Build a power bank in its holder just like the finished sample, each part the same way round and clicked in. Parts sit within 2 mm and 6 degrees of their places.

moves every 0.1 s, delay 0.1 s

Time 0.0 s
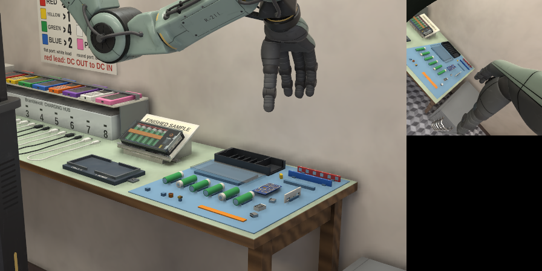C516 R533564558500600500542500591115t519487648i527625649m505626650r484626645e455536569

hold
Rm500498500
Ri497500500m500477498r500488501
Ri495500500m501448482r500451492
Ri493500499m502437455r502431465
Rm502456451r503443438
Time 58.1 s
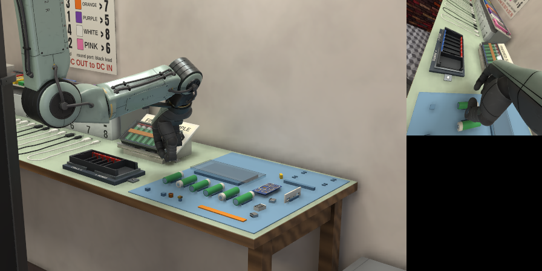C516 R473630659505600492460509591011t523534629i523576631m508553590r487549580e419572584

R514503506498478499500i500500499m499500500r500499500
R509505505499484500500t500501500i500499500r500500499
R504508503499492500500t500501501i500502501m500500501r500500501
R501508501i500501501
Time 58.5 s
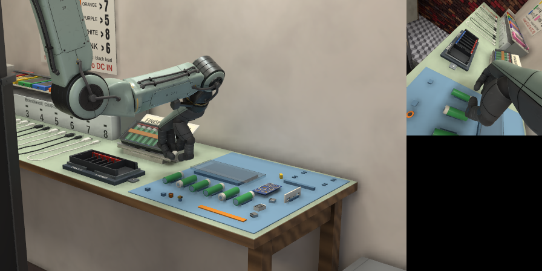C516 R479631661509599492433512573009t523536628i524575630m508552589r487548579e431570594

hold
hold
R495508495
R491516491
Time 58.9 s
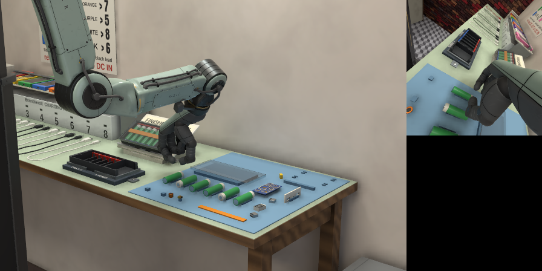C516 R479633661509599492431512572009t523536629i524576631m508553590r487548580e432570594

R492517493
R496514496
R499510498
R500507500
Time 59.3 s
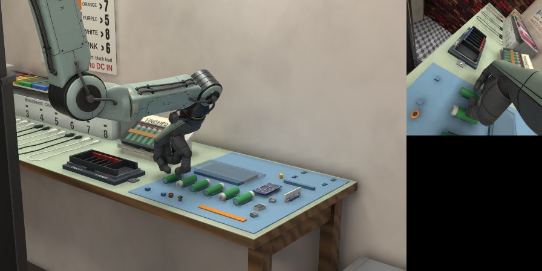C516 R476640659509599492431512572009t523536629i524576631m508553590r487548580e429571592

R500504500
hold
hold
hold
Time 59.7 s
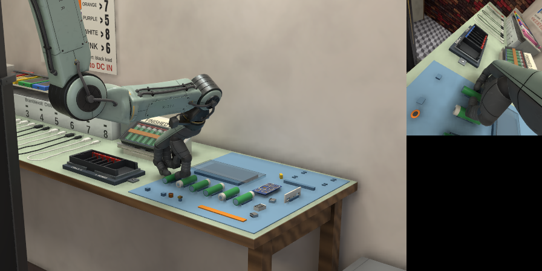C516 R476642659509599492431512572009t523536629i524576631m508553590r487548580e429571592

Rt500503500i500496500
Rt499505500i500495500
Ri500495500
Ri501495500
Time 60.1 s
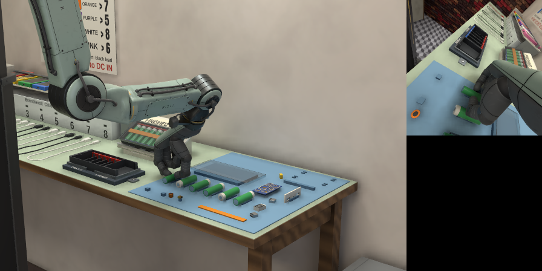C516 R476642659509599492431512572005t522539629i524573631m508553590r487548580e429571592

Rt500498499i500498499r500500499
Rt501501497i501495497m500500497r500500497
Rt501505496i501493495m500499496r500500496
Rt501507497i501492496m500500496r500500496
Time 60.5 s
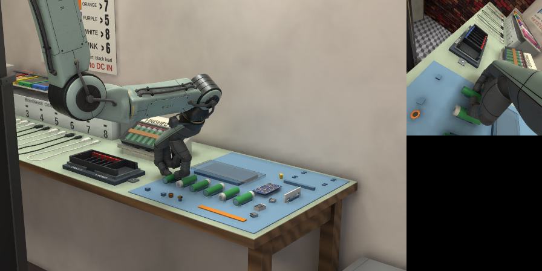C516 R476642659509599492431512572003t522539628i524571631m508553589r487548579e429571592

R500495500t501509497i502491496m500500496r500500496
R500487500m500500496r500500497
R494479502499499499500m500500496r500500497
R484473505497499499500m500500496r500501497
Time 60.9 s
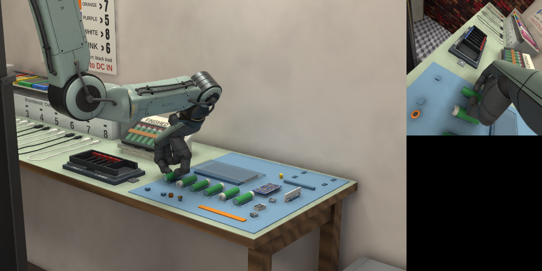C516 R476639659509599492431512572003t522539629i525570631m508552583r487548574e429571592

R470476510495499498500
R457486515492499497500m500500496r500501497
R449494518491499496500
R448498519491500496500m500501498r500501498
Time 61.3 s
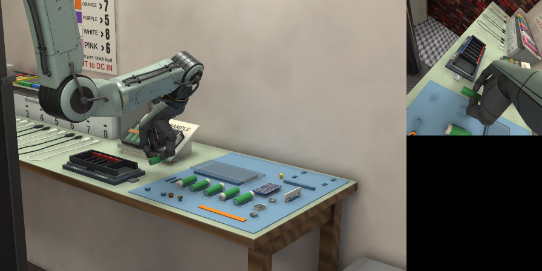C516 R464630663513598485431520569003t522539629i525571631m508552579r487549570e424571591

R450500518492500497500
R454500516493500497500m500501499r500502499
R459499514493500497500
R471500510495500499500
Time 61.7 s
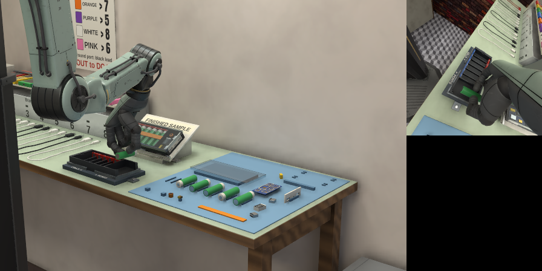C516 R443629670520594472433534566004t522539629i525571631m508553576r487551568e420572591

R484504506498500500500
R494505502
hold
hold
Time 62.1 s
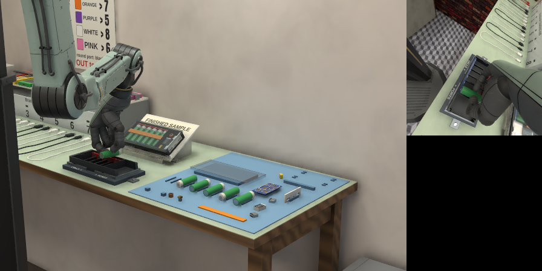C516 R434630672522592467433539564004t522539629i525571631m508554576r487552568e419571594

R500500500
hold
R500504501
R500510502500501500500
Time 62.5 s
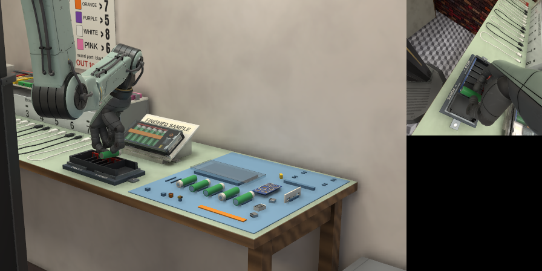C516 R434630672522592467433538564004t522539629i525571631m508554576r487552568e419571594

R500512502
R500509501
R500505501502500499500
R501503501505500497500
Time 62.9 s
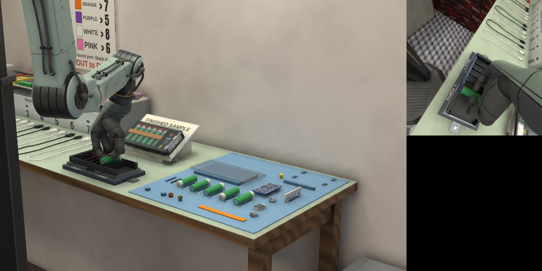C516 R434635673521592467434539564004t522539629i525571631m508554576r487552568e420571594

R500503499506500495500
R499504498506500494500
R499503499505500496500
hold
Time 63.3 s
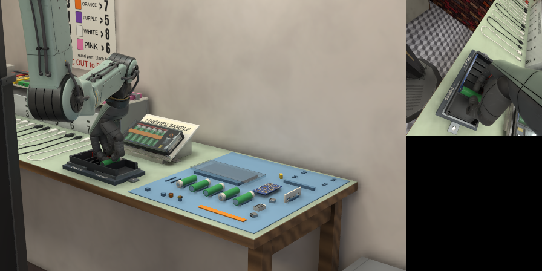C516 R434636673527593474436538567004t522539629i525570631m508554576r487552568e418572589

hold
R500502500t501508497i501492496
Rt500504498i500496498
Rt500500499i500501500
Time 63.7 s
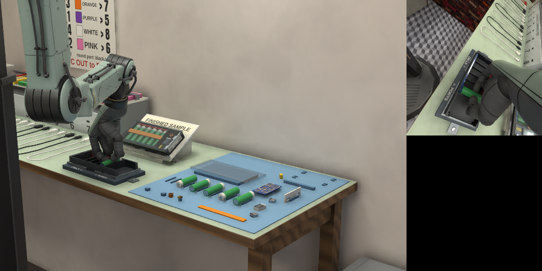C516 R434636674528593476437537568004t523539629i525570631m508554576r487552568e417572588

Rt500499500
Rt500499500i500502500
Rt500499500
Rt500499500i500503501
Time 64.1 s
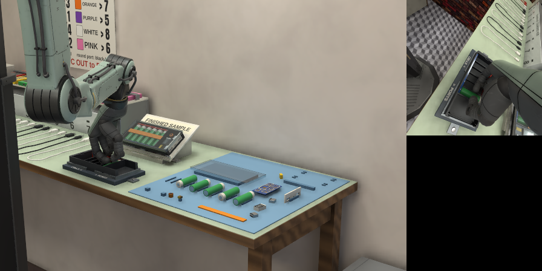C516 R434637674528593476437537568005t523538629i525570630m508554576r487552568e417572587

Ri500504501
R500501499
R500495499
R501486499
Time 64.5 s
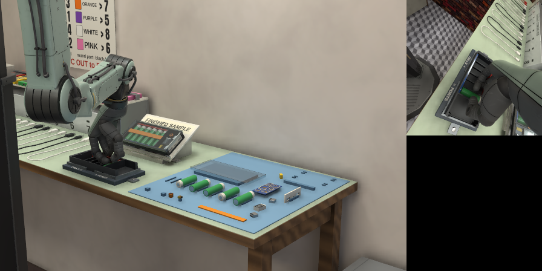C516 R434636673528593476437537568007t522537629i525574631m508554576r487552568e417572587

R506483498500510501500t500501500i499501500m500499504r500499503
R514487494502523503500m500498508r500499506
R521492490504535504500i499500500m500498509r500499506
R527495487505545504500m500500508r500499506
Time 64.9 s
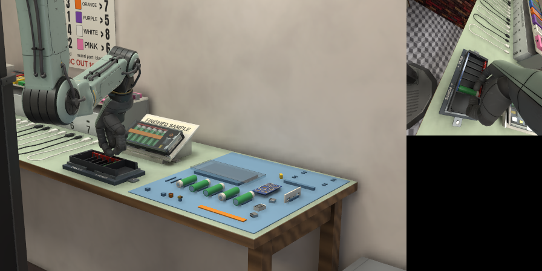C516 R438630671519594472454533582006t523538629i524575631m508552582r487551572e417572585

R528497485506548503500m500501505r500498505
R527498485507546502500m500500503r500498504
R525499486507543500500m500500502r500499503
R522500487507540499500
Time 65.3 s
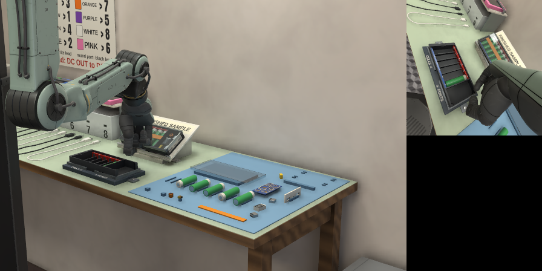C516 R449629665494597477517524596006t523538629i524575631m508552589r487548579e412572575

R520500488506537498500m500501501
R519500488505535497500
R518500489505533497500
R517500489505532496500
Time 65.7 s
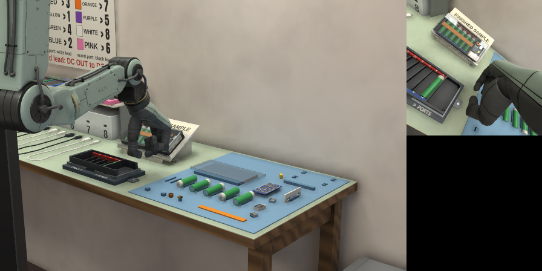C516 R457629661487599491567515573006t523538629i524575631m508552590r487548580e407571566

R516501489504532496500
R515501490503531495500
R515500491502531495500
R516500491502532495500
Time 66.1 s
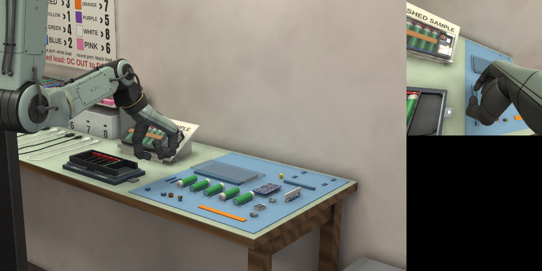C516 R465629656491600503594507534006t523538629i524575631m508553590r487548580e406570562

R516501491502533494500
R516501490501533494500
R518501489500536494500
R520501489499541493500
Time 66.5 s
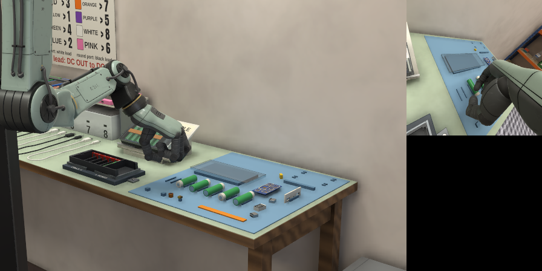C516 R472629652502600509599500484006t523538629i524575631m508553590r487548580e409571566

R519502491498540493500
R517503493497535494500
R513505494497526496500
R507508496498515498500
